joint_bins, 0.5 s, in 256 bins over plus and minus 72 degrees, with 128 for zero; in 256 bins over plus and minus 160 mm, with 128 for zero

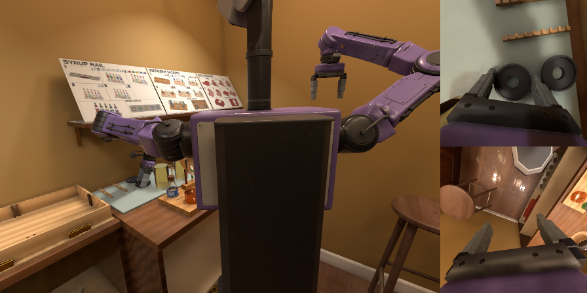R joints 163 59 56 101 13 -153 103, 379 -313 424, 0 0 -100, 0 100 0, 94. L joints 120 69 34 87 -63 -99 -9, 438 558 28, -24 32 -91, 80 59 0, 76. Torso joints 755. Base. Camera -479 62 428, 97 8 -23, 7 -100 -4

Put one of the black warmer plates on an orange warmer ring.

128 128 128 128 128 128 128 255 132 119 136 129 134 119 120 175 128 128 128 128
